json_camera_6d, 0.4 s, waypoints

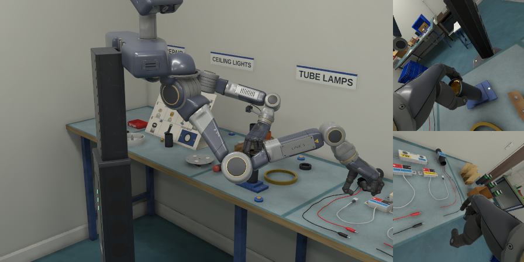R 518 201 1515, 0 95 32, 100 3 -8, 34, tips 15 13 111, 15 81 112, 7 43 74, -10 40 66, -21 39 59. L 232 103 1991, 2 96 29, 67 -23 70, 41, tips 16 -18 124, 24 -73 126, 6 -76 126, -10 -43 56, -22 -41 51. Base. Camera 858, 0 -95 -31
{"right": {"position": [0.518, 0.201, 1.515], "rotation": [0.081, -0.316, 0.945, 0.997, 0.026, -0.077], "gripper": 0.034, "thumb": [0.015, 0.013, 0.111], "index": [0.015, 0.081, 0.112], "middle": [0.007, 0.043, 0.074], "ring": [-0.010, 0.040, 0.066], "little": [-0.021, 0.039, 0.059]}, "left": {"position": [0.232, 0.103, 1.991], "rotation": [-0.739, -0.179, 0.649, 0.673, -0.227, 0.704], "gripper": 0.041, "thumb": [0.016, -0.018, 0.124], "index": [0.024, -0.073, 0.126], "middle": [0.006, -0.076, 0.126], "ring": [-0.010, -0.043, 0.056], "little": [-0.022, -0.041, 0.051]}, "base": [0.000, 0.000, 0.000]}

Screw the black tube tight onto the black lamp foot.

{"right": {"position": [0.519, 0.200, 1.516], "rotation": [0.072, -0.315, 0.946, 0.997, 0.021, -0.069], "gripper": 0.034, "thumb": [0.015, 0.013, 0.111], "index": [0.015, 0.081, 0.112], "middle": [0.007, 0.043, 0.074], "ring": [-0.010, 0.040, 0.065], "little": [-0.021, 0.039, 0.059]}, "left": {"position": [0.231, 0.103, 1.991], "rotation": [-0.735, -0.182, 0.653, 0.678, -0.225, 0.700], "gripper": 0.053, "thumb": [0.015, -0.012, 0.124], "index": [0.024, -0.082, 0.126], "middle": [0.006, -0.082, 0.126], "ring": [-0.010, -0.042, 0.058], "little": [-0.022, -0.040, 0.053]}, "base": [0.000, 0.000, 0.000]}
